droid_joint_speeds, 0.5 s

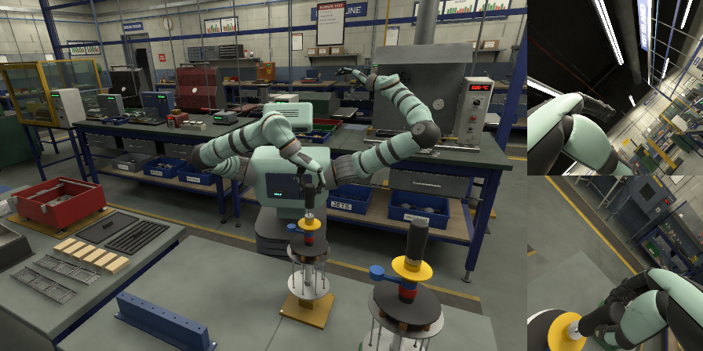R joints 124 35 -60 78 138 -90 30, 455 102 441, -1 0 -100, 26 97 0, 24, tips 12 20 104, 20 56 105, 5 57 105. L joints 137 81 15 114 156 -49 74, -152 209 661, -38 -78 -50, 25 43 -87, 81, tips 13 10 103, 18 -89 104, 3 -90 105. Torso joints 184. Base. Camera 1229 134 812, -90 -19 -39, -19 98 -4

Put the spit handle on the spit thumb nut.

[-0.07, 0.03, -0.04, 0.16, -0.12, 0.12, 0.01, 0.89, 0.000, 0.000, 0.000, 0.000, 0.000, 0.000, 0.000, 0.000, 0.000, 0.00, 0.00, 0.00, 0.00, 0.00, 0.00, 0.00, 0.00, 0.000, 0.000, 0.000, 0.000, 0.000, 0.000, 0.000, 0.000, 0.000, 0.000, 0.000, 0.000, 0.000]
